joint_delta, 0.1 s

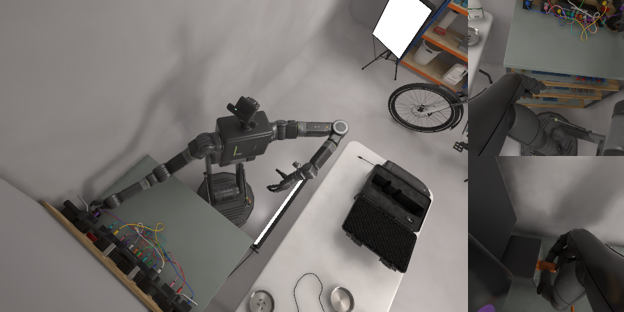R joints 3 47 60 49 -10 -64 104, 126 -902 35, 39 -42 -82, -87 -47 -17, 2, tips 16 36 105, 18 62 108, 7 43 70, -10 41 60, -22 41 54. L joints -54 109 47 133 132 -45 16, 235 133 258, -63 -41 -66, -71 65 27, 96, tips 15 12 123, 21 -106 124, 4 -106 125, -13 -107 122, -28 -104 102. Torso joints 395. Base. Camera 754 -457 1720, -43 24 -87, 28 95 13

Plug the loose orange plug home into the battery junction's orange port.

R495495504510502498498511t502491501i499504500m499501506r500499504l501499502 L501499500501499500502500
